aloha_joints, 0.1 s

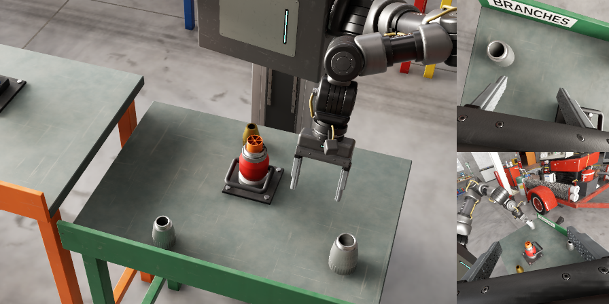R joints 103 55 -34 125 -64 25 -54, 401 -164 467, 34 88 -32, 93 -36 -1, 110. L joints 131 46 -121 126 -71 1 -6, 507 322 146, 37 4 -93, 14 -99 2, 85. Torso joints 581. Camera 1477 622 1229, -63 -33 -70, -46 89 0
[2.287, 0.804, -2.116, 2.195, -1.231, 0.014, -0.099, 0.77, 1.802, 0.963, -0.591, 2.190, -1.116, 0.442, -0.942, 1.00, 0.581]

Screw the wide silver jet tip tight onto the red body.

[2.231, 0.877, -2.168, 2.068, -1.238, -0.062, -0.202, 0.77, 1.799, 0.966, -0.589, 2.193, -1.114, 0.442, -0.941, 1.00, 0.581]
